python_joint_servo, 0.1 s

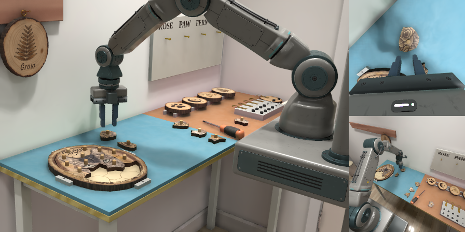R joints -19 57 -13 76 14 49 36, 666 129 845, 0 0 -100, -55 -84 0, 28. Torso joints 544. Base. Camera -277 1208 1331, 51 -80 -30, -83 -55 6
arm.servo_j([-0.340, 0.989, -0.221, 1.331, 0.245, 0.853, 0.631])
arm.gripper.move(0.028)
torso.move(0.544)
base.move(0.000, 0.000, 0.000)

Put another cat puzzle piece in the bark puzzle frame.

arm.servo_j([-0.295, 1.067, -0.225, 1.232, 0.257, 0.875, 0.638])
